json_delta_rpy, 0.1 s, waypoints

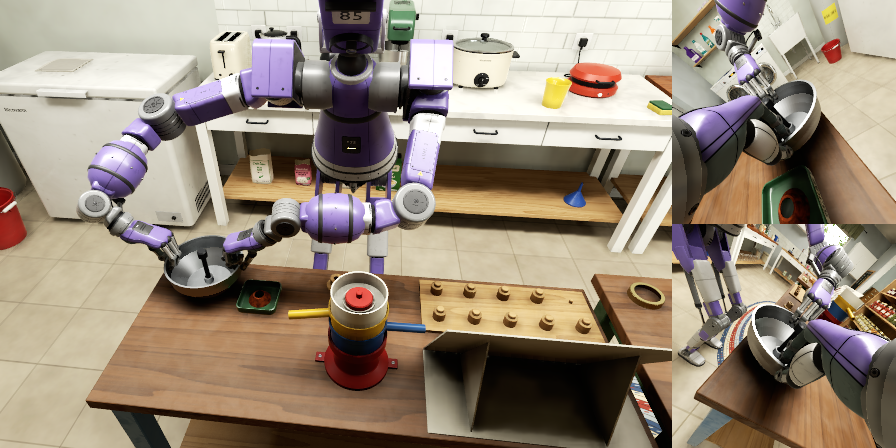R 369 -445 77, 0 17 -99, -1 99 17, 0, tips 15 39 124, 22 53 124, 5 54 125, -12 57 122. L 368 -259 76, 0 -17 -98, -1 98 -17, 0, tips 15 -39 124, 24 -55 125, 6 -53 125, -10 -41 61. Base. Camera 1124 70 827, -78 -8 -62, -10 99 0

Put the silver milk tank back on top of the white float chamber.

{"right": {"position": {"x": 0.0, "y": 0.0, "z": 15.4}, "rotation": {"roll": 0.0, "pitch": 0.2, "yaw": -0.4}, "thumb": {"thumb_x": 1.8, "thumb_y": 19.9, "thumb_z": -7.9}, "index": {"index_x": -1.7, "index_y": -9.1, "index_z": -3.8}, "middle": {"middle_x": 0.2, "middle_y": -7.7, "middle_z": -3.8}, "ring": {"ring_x": 0.3, "ring_y": -3.1, "ring_z": -1.0}}, "left": {"position": {"x": 0.1, "y": 0.1, "z": 15.3}, "thumb": {"thumb_x": 2.2, "thumb_y": -16.6, "thumb_z": -6.5}, "index": {"index_x": -2.0, "index_y": 7.9, "index_z": -3.0}, "middle": {"middle_x": -0.5, "middle_y": 7.3, "middle_z": -3.8}, "ring": {"ring_x": 0.0, "ring_y": -1.0, "ring_z": -3.9}}, "base": {"forward": 0.0, "left": 0.1, "turn_left": 0.0}}
